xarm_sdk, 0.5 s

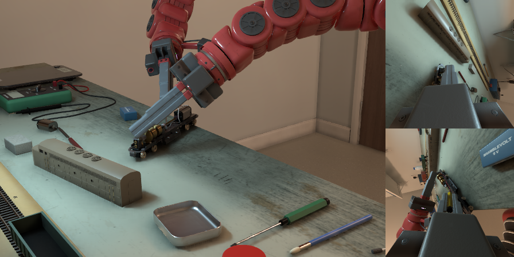R 538 -288 904, 50 75 -43, -41 -23 -88, 10. L 654 -185 899, 79 -22 -57, 43 -45 78, 0. Camera 991 447 1140, -54 -78 -32, -82 58 -3
right.set_servo_cartesian([537.6, -287.8, 904.1, -116.0, 11.0, -39.4])
right.set_gripper_position(105)
left.set_servo_cartesian([654.2, -184.6, 899.1, 126.1, -15.0, 63.7])
left.set_gripper_position(0)

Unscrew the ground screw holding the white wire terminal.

right.set_servo_cartesian([538.5, -287.7, 902.6, -116.1, 11.1, -39.4])
right.set_gripper_position(6)
left.set_servo_cartesian([653.6, -185.4, 897.8, 126.3, -14.9, 63.5])
